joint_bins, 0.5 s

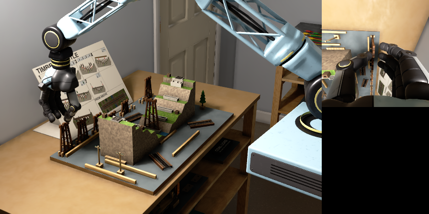R joints -24 49 -9 75 7 52 7, 848 267 163, 8 1 -100, 99 13 8, 17, tips 0 -21 176, 30 19 178, 0 19 178, -30 19 178. Torso joints 582. Base. Camera -278 1166 834, 56 -72 -42, -79 -61 -1

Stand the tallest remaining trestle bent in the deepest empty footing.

128 129 129 131 128 124 127 29 128 128 128 128 128 128 128 128 128 128 128 128 128 128 128 128
